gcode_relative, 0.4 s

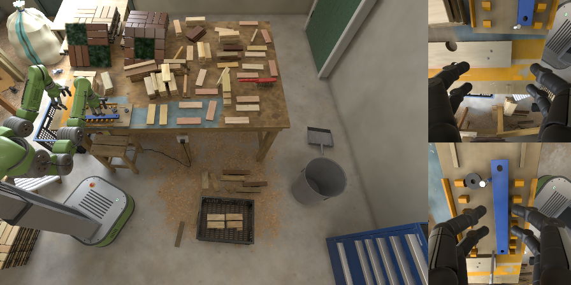R 546 57 842, 0 0 -100, -86 -51 1, 36, tips 18 -27 146, 18 26 146, -18 26 146, -18 -26 146. L 476 272 886, 0 0 -100, -87 -49 0, 89, tips 19 53 146, 18 -53 147, -18 -53 147, -18 52 146. Base. Camera 127 -971 2091, 40 20 -89, 47 -88 2

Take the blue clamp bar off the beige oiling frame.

T1 G91 G1 X-9.0 Y9.1 Z-10.9 A0.0 B-0.4 C0.5 S37.5
T2 G91 G1 X0.0 Y0.0 Z0.0 A0.0 B0.0 C0.0 S89.6
